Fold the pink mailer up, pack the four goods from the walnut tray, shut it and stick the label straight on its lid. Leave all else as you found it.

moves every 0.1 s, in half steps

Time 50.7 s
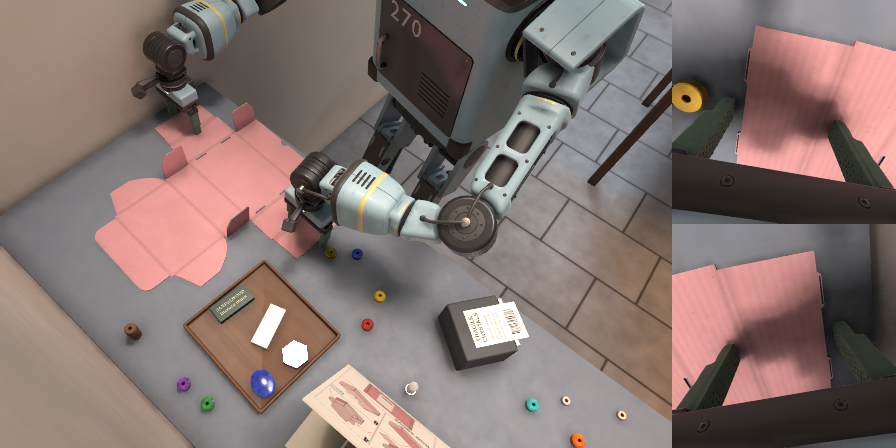C559 R421746464503600497427504568091e472686522 L503747387498600502427497569090e570674349

R519500480 L476496514
R514490485 L483488509
R512478488 L489476508
R515464483 L486460515
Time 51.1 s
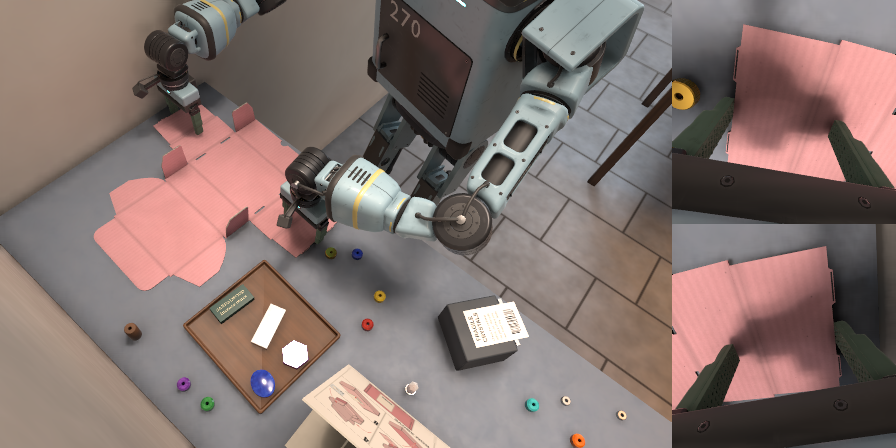C559 R423743463502600498428503569092e472686522 L501744388498600502427497568092e568674350

R520456478 L481452520e483478497
R528458473 L473452529
R533466468 L467460534
R540474462 L462470539
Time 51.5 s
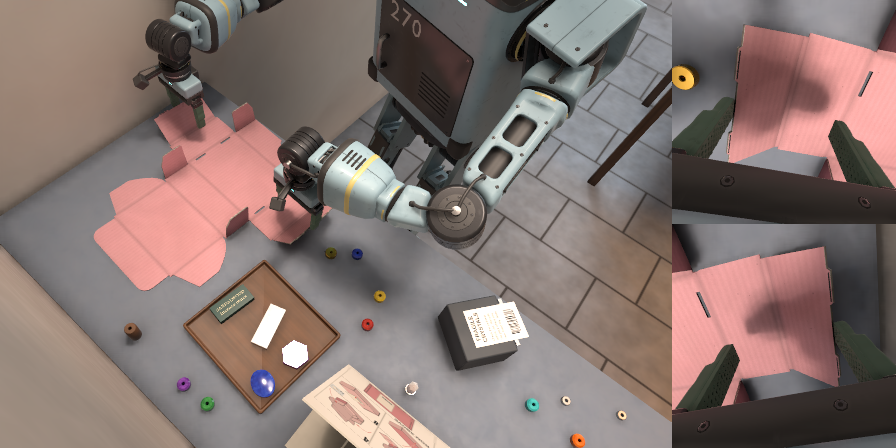C559 R427733459501600498428502569092e471684522 L497733391498600501427498568092e563669350

R543484458 L459482544
R545498455 L455494546
R545510457 L457506544
R538518463 L466516537
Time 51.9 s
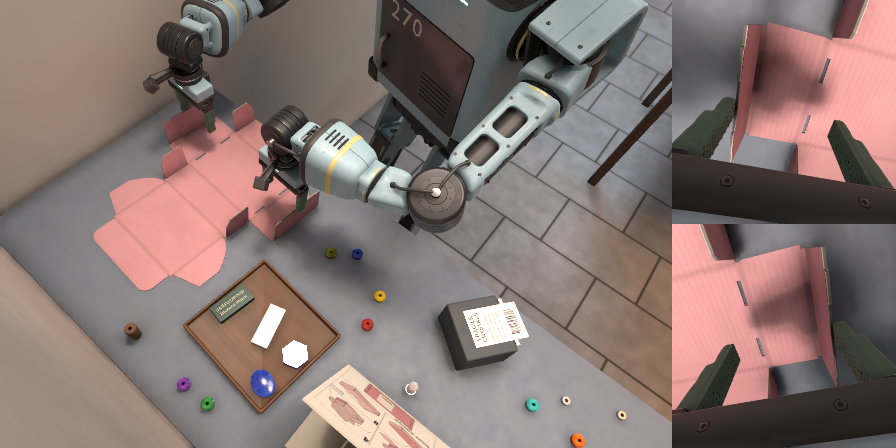C559 R435729451501600498428502569091e471686518 L489729399498600501427498569090e555667357

R526520475 L478518524
R504502497 L500502502
R479484520 L516470477
R458486540 L535470459e544482450
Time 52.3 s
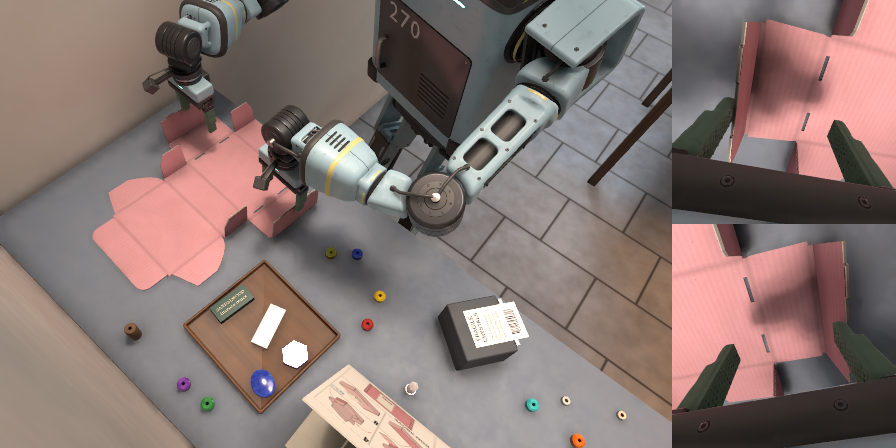C559 R433727452503600497427504569090e471686518 L490728398497600503428496569090e556668356

R448500550 L552498450e556490449
R448528552 L556530447
R455550545 L547552455
R470564528 L528564473
